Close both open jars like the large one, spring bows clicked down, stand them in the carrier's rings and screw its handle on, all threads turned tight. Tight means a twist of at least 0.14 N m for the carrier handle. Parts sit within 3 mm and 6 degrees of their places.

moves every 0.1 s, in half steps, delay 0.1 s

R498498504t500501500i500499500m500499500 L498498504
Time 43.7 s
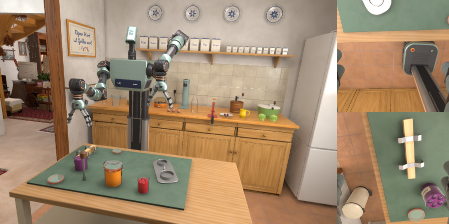C514 R368598553500600500596500473126t500425646i512574647m488574647e376565628 L490566559500600500404500527126t500575645i512426647m488426647e518462619

R490506508500502500500t500509500i500491500m500491500
R478518514500506500500t500512500i500488500m500488500
R458532524498518500500t500511500i500489500m500489500
R438538534498534500500t500508499i500490499m500490499
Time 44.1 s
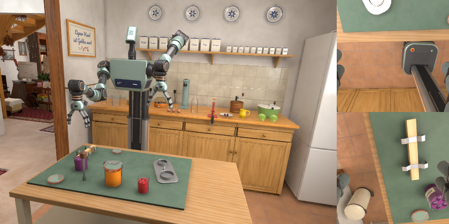C514 R364602555500600500595500468109t500436646i512562647m488562647e374568631 L490566559500600500404500527126t500575645i512426647m488426647e518462619

R422540546498548500500t500507500i500489500m500489500
R410540554498560502500t500506500i500489500m500489500
R408536560498568502500t500506500i500488500m500488500
R408530562498572502500t500507500i500490500m500490500
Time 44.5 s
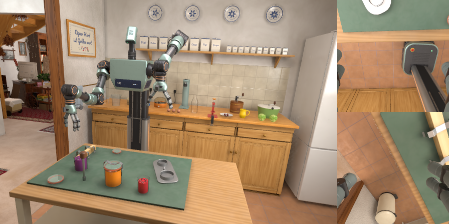C514 R348609564499600499578500437092t500443646i512552647m488552647e367576637 L489566560500600500404500527126t500575645i512426647m488426647e518462619

R412524560498570502500t500507500i500496500m500496500
R412522560500570502500t500508500i500496500m500496500
R410518560500572500500i500500499m500500499
R410516560500572500500t500505500i500492499m500492499
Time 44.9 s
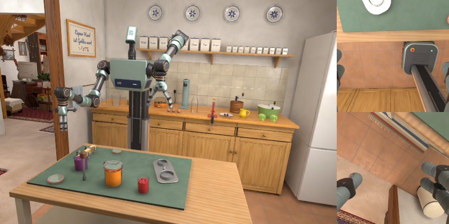C514 R330615576497600499537500407076t500451646i512545647m488545647e354584648 L489566560500600500404500527126t500575645i512426647m488426647e518462619

R412514562500572500500t500501500i500499500m500499500
R412512562500572500500t500503500
R412512562500570500500t500509499i500495500m500495500
R412510564500570500500t500502500i500501500m500501500
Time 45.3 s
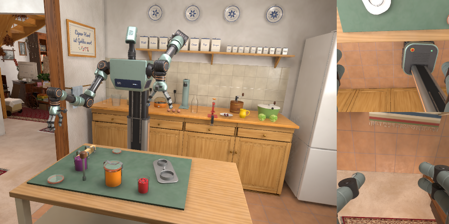C514 R309618591497600501479500402069t500456646i512542647m488542647e334585663 L489566560500600500404500527126t500575645i512426647m488426647e518462619

R412508564500570500500
R408506566500572498500t500497500
R410506566498570498500
R408504570498572500500
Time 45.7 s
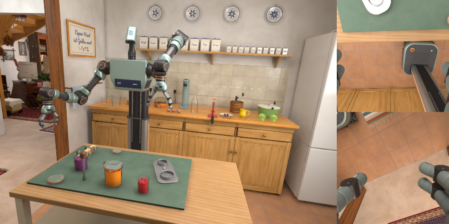C514 R290620604498600502434500425069t500456646i512542646m488542646e318580676 L489566560500600500404500527126t500575645i512426647m488426647e518462619

R406504572498572500500
R406502572498572498500
R412500570498564498500
R420500564498556500500
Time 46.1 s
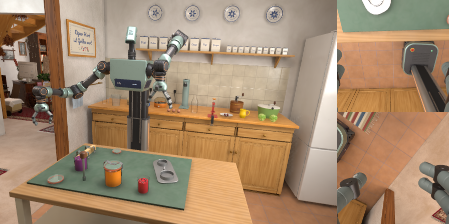C514 R270621619500600501406500467069t500456645i512542646m488542646e305569690 L489565560500600500404500527126t500575645i512426647m488426647e518462619

R436498552498542500500
R452498542498528500500
R472498526500514500500
hold
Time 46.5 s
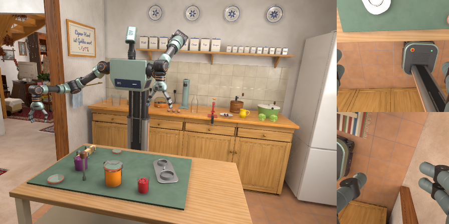C514 R259621627501600500401501489069t500456645i512542646m488542646e300563696 L489565560500600500404500527126t500575645i512426647m488426647e517462619

hold
R502498502500500502500
hold
hold
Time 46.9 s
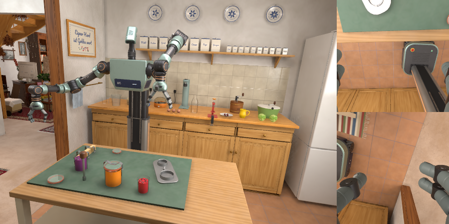C514 R259621628500600500401500490069t500456645i512542646m488542646e300563696 L489566560500600500404500527126t500575645i512426647m488426647e517462619

B499503503
B498510511
B495521523
R510492500 B492532535
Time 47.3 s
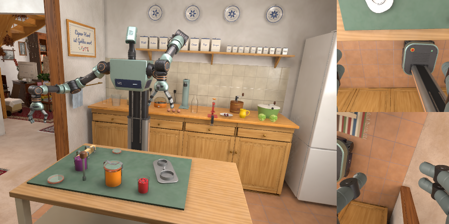C514 R262622624501600500401501488069t500456645i512542646m488542646e301563695 L493565561501600500403501525126t500575645i512426647m488426647e520462620

B489541545
B486549554
B484556562
B482561567
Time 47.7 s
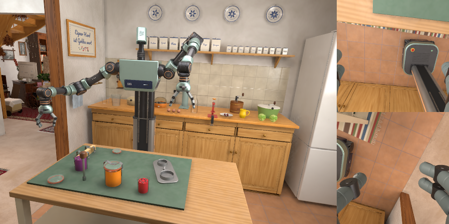C514 R299621598500600500404500472069t500456645i512542646m488542646e326563674 L538566573500600500400500509126t500575645i512426647m488426647e555462638

B480565572
B480565573
B480566574
B481565573
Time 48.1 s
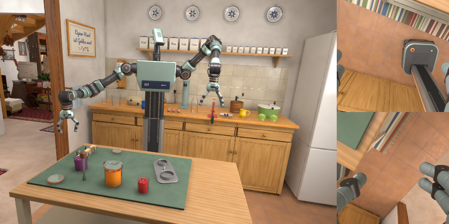C514 R345621577500600500411500454069t500456645i512542646m488542646e353563658 L584566597500600500401500490126t500575645i512426647m488426647e584462659

B482561568
B483557564
B485550556
B488542547
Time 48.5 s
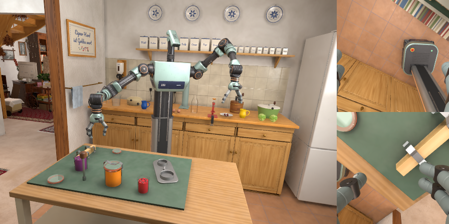C514 R401621564499600500423500436069t500456645i512542646m488542646e397563643 L631566635499600500405499469126t500575645i512426647m488426647e621462700

B491534539
B494524527
B497513515
L492496497
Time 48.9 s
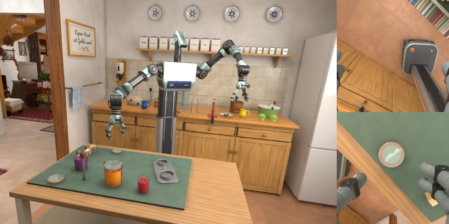C514 R424621562499600500429499430069t500456645i512542646m488542646e413563641 L647566653499600500408499461126t500575645i512426647m488426647e631462716

hold
hold
hold
hold
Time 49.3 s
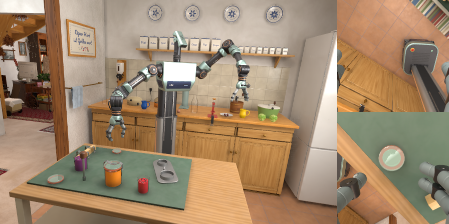C514 R423622561500600500429500430069t500456645i512542646m488542646e413563640 L645565651500600500408500461126t500575645i512426647m488426647e631462716

hold
hold
hold
hold
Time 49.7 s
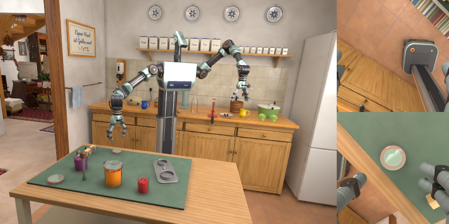C514 R424621562500600500429500430069t500456645i512542646m488542646e413563640 L646565652500600500408500461126t500575645i512426647m488426647e631462716

R498512503
R498526503
R499544504
R501554506500498500500
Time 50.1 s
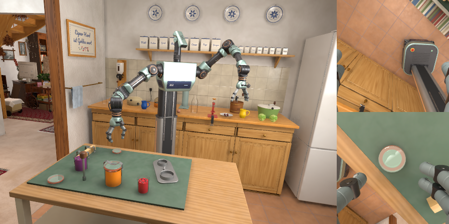C514 R423627561500600500429500430069t500456645i512542646m488542646e415565641 L646565652500600500408500461126t500575645i512426647m488426647e631462716

R499560507
R499556504
R498548503
R499538502
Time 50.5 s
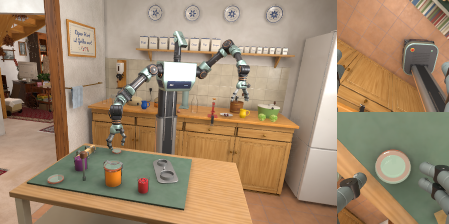C514 R423639562500600501429500429069t500456645i512542646m488542646e419570641 L646565652500600500408500461126t500575645i512426647m488426647e631462716

R500528503
R500518503
R500510503
R500504503
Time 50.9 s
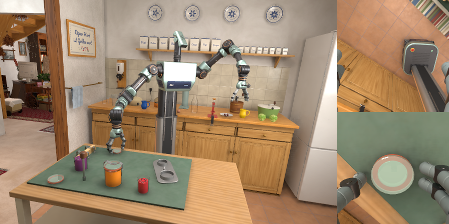C514 R423644562500600500429500429069t500456645i512542646m488542646e422572641 L646565652500600500408500461126t500575645i512426647m488426647e631462716

hold
hold
R499498502
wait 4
R502496504
R501494506
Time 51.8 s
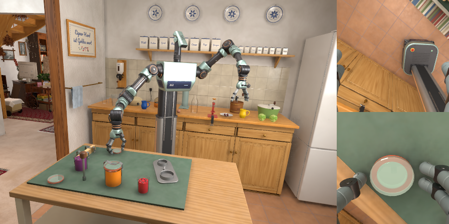C514 R423644562500600500429500429069t500456645i512542646m488542646e422572641 L646565652500600500408500461126t500575645i512426647m488426647e631462716

hold
hold
hold
Rt500505500i500495500m500495500
hold
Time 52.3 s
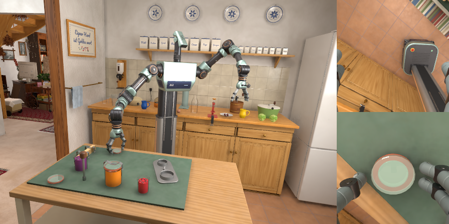C514 R423644562500600500429500429069t500456645i512542646m488542646e421572641 L646565652500600500408500461126t500575645i512426647m488426647e631462716

Rt500505500i500495500m500495500
Rt500505500i500495500m500495500
Rt500505500i500495500m500495500
Rt500505500i500495500m500495500
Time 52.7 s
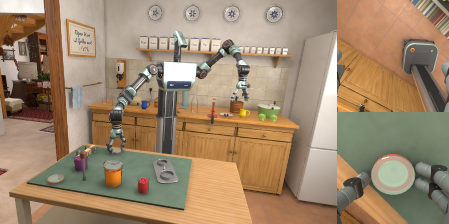C514 R423644562500600500429500429056t500463645i512536646m488536646e421572641 L646565652500600500408500461126t500575645i512426647m488426647e631462716

Rt500505500i500495500m500495500
Rt500499500i500500501m500495500
Rt500503500i500498500m500498500
Rt500508498i500495499m500496499
Rt500513497i500491498m500493498
hold
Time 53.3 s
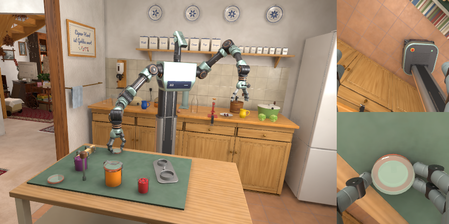C514 R423644562500600500429500429051t500465645i512534647m488533646e421572641 L646565652500600500408500461126t500575645i512426647m488426647e631462716

R500494503t500512498i500491499m500491499
R500486503m500491499
R499476502500502500500i500491498
R500468500498508499500
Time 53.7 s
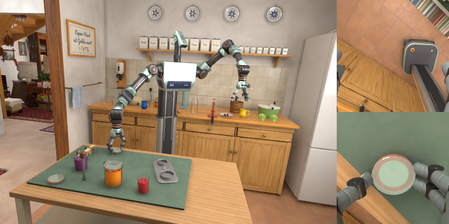C514 R423642562500600500429500430050t500466645i512534647m488533647e420571641 L646565652500600500408500461126t500575645i512426647m488426647e631462716

R500460500500518500500
R500452500500524500500
R498446496500530500500
R497442495500532500500
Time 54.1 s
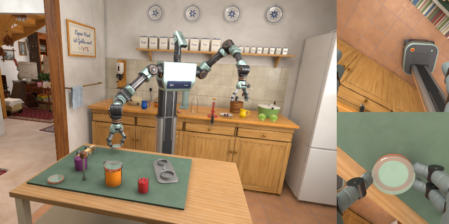C514 R423633562500600500418500442050t500466645i512534646m488533647e417568641 L646565652500600500408500461126t500575645i512426647m488426647e631462716

R498438493500534500500
R497438490500534500500
R497440490500534500500
R494440488500536500500
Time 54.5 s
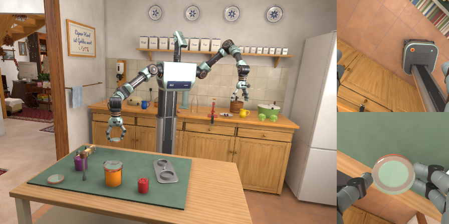C514 R422622559500600500408500461050t500466645i512534646m488533647e415564639 L646565652500600500408500461126t500575645i512426647m488426647e631462716

R494444488500534500500
R494446488500530500500
R495456491500524500500
R496466492500518500500
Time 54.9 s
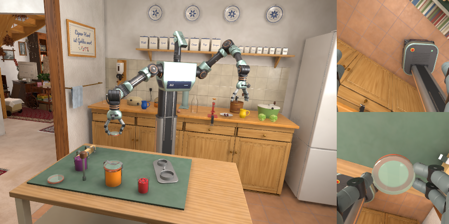C514 R421611556500600500401500484050t500466645i512534646m488533647e414560636 L646565652500600500408500461126t500575645i512426647m488426647e631462716

R497478495500512500500
hold
hold
hold
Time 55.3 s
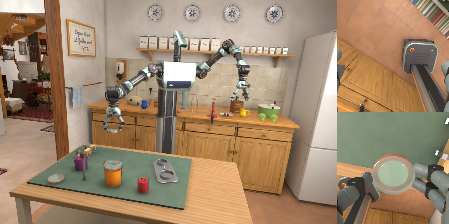C514 R420608555500600500400500491050t500466645i512534646m488533647e415558634 L646565652500600500408500461126t500575645i512426647m488426647e631462716

B502498503
B506491510
B513480521
B521470532
B527462541
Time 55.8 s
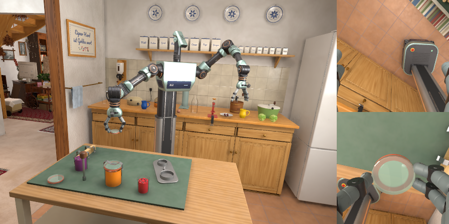C514 R425606547500600500401500487050t500466645i512534646m488533647e416559621 L646566654499600500410499457126t500575645i512426647m488426647e626462715

B533455550
B537450555
B539447559
B540446561
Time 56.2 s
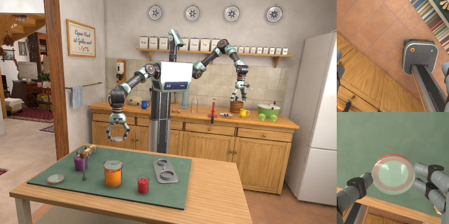C514 R439608514500600500404500472050t500466645i512534646m488533647e420559585 L642565651500600500417500444126t500575645i512426647m488426647e614462710

B539448559
B537451555
B532456549
B528461542
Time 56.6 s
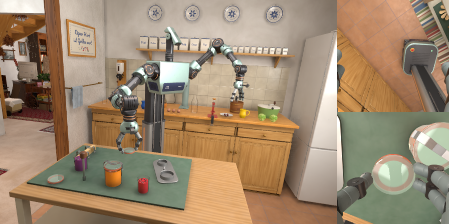C514 R462607482500600500410500457050t500466645i512533646m488533647e431559549 L639565651500600500428500431126t500575645i512426647m488426647e602462704

R499510487 B521470533
B514480522
B507491510
hold
